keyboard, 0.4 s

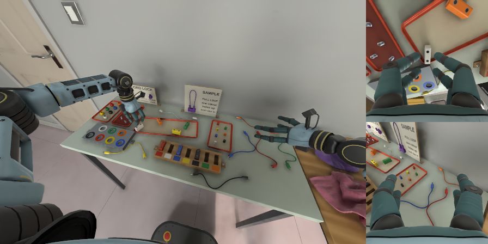R 351 363 332, -37 47 80, 91 0 41, 112, tips 19 -66 131, 19 66 131, -19 66 131, -19 -66 131. L -243 445 455, 1 100 0, 82 -1 -58, 25, tips 19 21 131, 19 -20 131, -19 -20 131, -19 20 131. Base. Camera 515, 0 71 70, 100 0 0

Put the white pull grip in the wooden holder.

L> f16 e1
